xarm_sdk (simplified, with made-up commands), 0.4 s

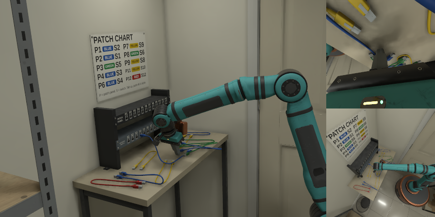R 714 155 21, -2 -42 -91, 100 -5 0, 0. Camera -175 1374 599, 60 -76 -23, -79 -61 -6
arm.set_servo_cartesian([713.5, 154.7, 21.5, -179.9, 25.0, 87.3])
arm.set_gripper_position(0)

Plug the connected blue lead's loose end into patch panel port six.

arm.set_servo_cartesian([714.6, 160.4, 20.6, -179.9, 24.8, 87.5])
